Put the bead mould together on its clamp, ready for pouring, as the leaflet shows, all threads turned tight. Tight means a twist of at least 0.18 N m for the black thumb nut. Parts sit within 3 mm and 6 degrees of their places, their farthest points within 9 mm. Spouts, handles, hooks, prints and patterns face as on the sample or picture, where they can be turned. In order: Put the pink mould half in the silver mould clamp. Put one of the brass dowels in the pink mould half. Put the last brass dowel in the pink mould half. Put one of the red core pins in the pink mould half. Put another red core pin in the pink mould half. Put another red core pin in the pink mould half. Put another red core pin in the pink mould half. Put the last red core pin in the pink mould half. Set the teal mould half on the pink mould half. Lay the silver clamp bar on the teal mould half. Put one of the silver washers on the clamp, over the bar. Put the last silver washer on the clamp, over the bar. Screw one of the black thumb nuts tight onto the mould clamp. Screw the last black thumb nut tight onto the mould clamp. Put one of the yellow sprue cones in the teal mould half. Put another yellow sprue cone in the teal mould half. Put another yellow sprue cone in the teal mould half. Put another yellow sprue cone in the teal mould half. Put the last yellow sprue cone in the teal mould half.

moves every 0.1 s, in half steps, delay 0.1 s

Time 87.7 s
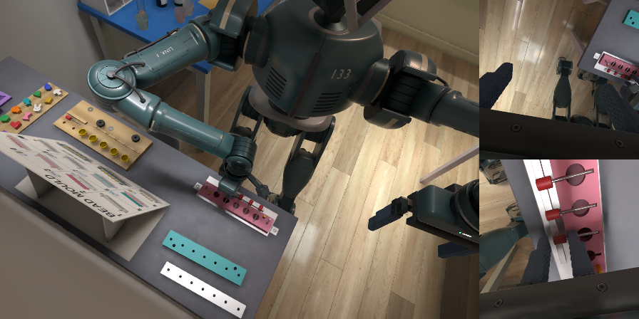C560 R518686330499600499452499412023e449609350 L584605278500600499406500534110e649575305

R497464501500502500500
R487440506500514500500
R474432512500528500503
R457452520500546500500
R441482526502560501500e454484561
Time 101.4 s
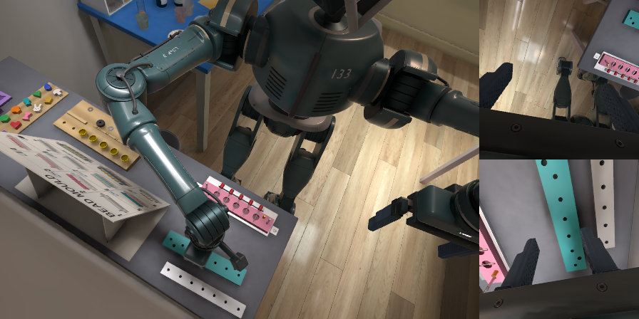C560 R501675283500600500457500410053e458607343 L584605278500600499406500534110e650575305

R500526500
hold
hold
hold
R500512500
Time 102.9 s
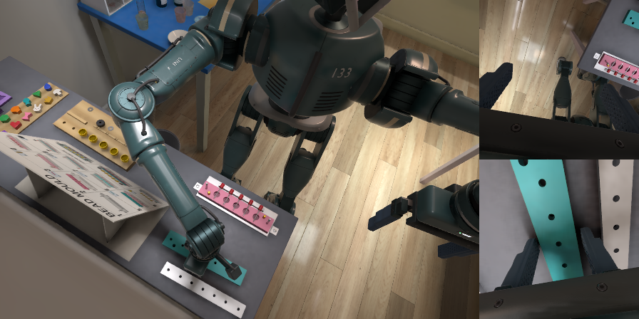C560 R501691283499600500458499409048e459614342 L584605278500600500406500534110e650575305

hold
hold
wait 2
R500484500
R500464500
R500438500
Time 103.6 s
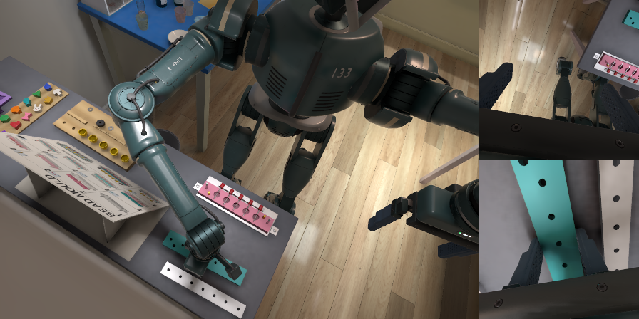C560 R501689283499600500458499409041e459612342 L584605278500600500406500534110e650575305

R502422504
R510422525500502500500
R520438553500504500500
R530464576500506500500
R534486588
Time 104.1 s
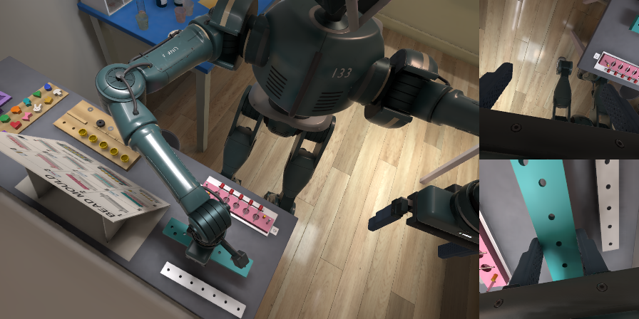C560 R504672290499600499456499410041e453603346 L584605278500600500406500534110e650575305

R534500588503504499500
R531502582503506499500
R525500561e491490511
R517500540500502500500
R507500519
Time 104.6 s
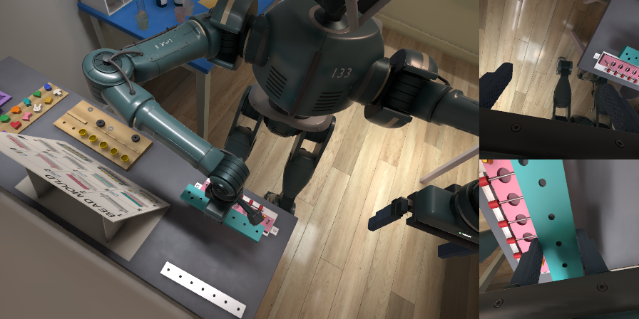C560 R511671310499600499453499412041e449601350 L584605278500600500406500534110e650575305

hold
R500500500
hold
hold
hold
R509500508
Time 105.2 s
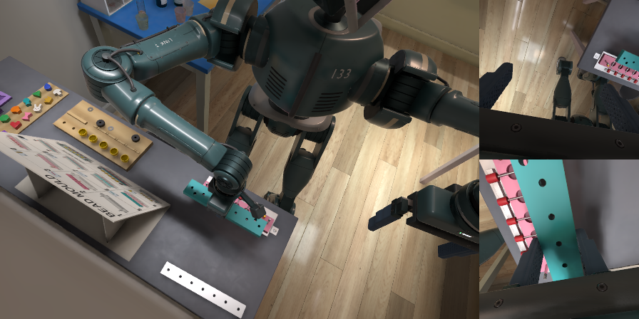C560 R512671312499600500452499412041e449601350 L584605278500600499406500534110e649575305

R521502516
R534504524
R541504529
R537504528
R526502519
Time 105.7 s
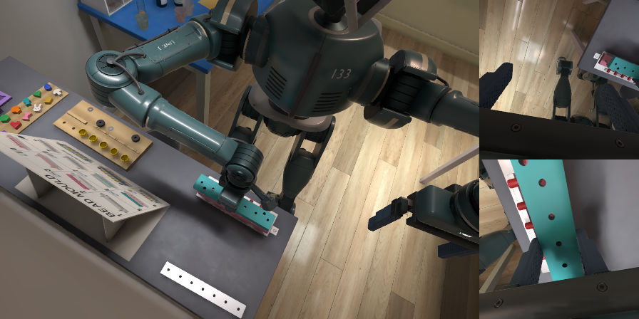C560 R520672318499600499453499412041e453602347 L584605278500600500406500534110e649575305

R512502510
hold
hold
hold
R500506500
R502514501
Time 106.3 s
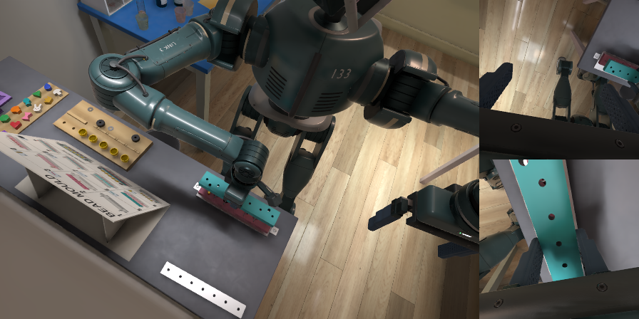C560 R521673319500600499452499412041e453602347 L584605278500600499406500534110e649575305

R502518501
R500516500
hold
hold
hold
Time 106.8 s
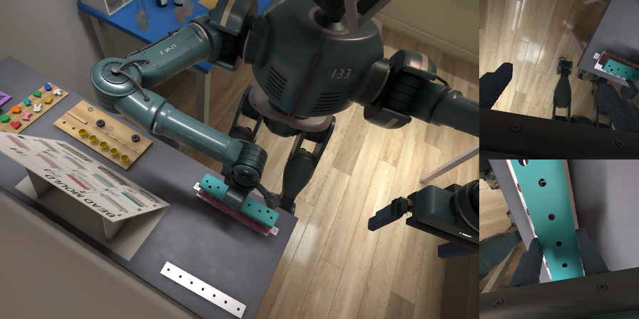C560 R521676319500600500453499412041e453604346 L584605278500600499406500534110e649575305

R501506498
R501512498
R500516500
R500514500
hold
hold
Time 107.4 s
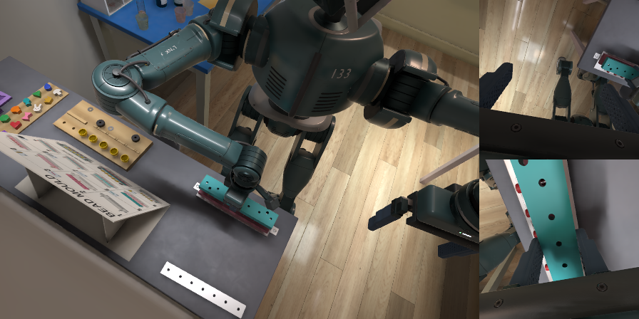C560 R521678319499600499453499412041e454605346 L584604279500600499406500534110e650575305

R500510500
hold
hold
R501506498
R502502497
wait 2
R500500500
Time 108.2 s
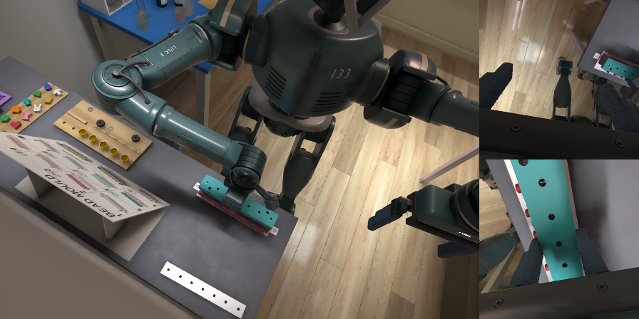C560 R521678319500600500453499412041e454605346 L584604278500600499406500534110e649575305

R497500501
hold
hold
R500504500
R503508499
